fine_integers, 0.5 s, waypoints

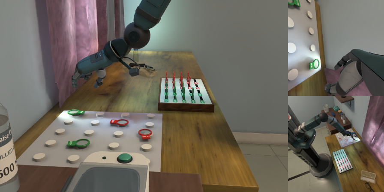R 713 263 103, 54 -23 -81, 53 84 12, 31, tips 15 15 124, 15 78 125, 7 44 74. Base. Camera 85 833 354, 54 -77 -33, -82 -58 0
71297,26284,10278,7488,23992,-819,3136,1537,1483,12411,1510,7849,12501,662,4389,7396,0,0,0

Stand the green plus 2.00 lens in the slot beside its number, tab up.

73287,30289,5200,4474,23281,-1712,3143,1543,1471,12411,1514,7855,12499,660,4398,7396,0,0,8
